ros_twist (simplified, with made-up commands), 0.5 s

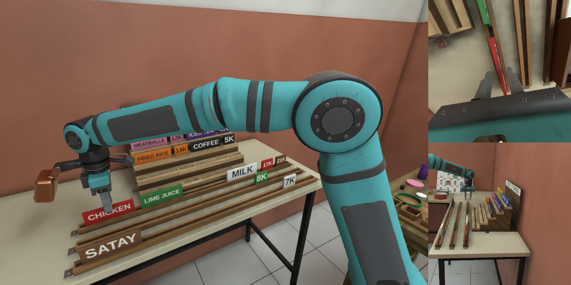R 410 696 53, 0 0 -100, -96 -29 0, 32. Base. Camera -137 458 463, 91 -15 -40, -17 -99 -2

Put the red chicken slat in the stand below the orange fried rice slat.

twist: {linear: {x: 0.000, y: 0.001, z: -0.015}, angular: {x: 0.00, y: 0.00, z: 0.00}}
gripper: {position: 0.032}
cmd_vel: {linear: {x: 0.000, y: 0.000}, angular: {z: 0.000}}
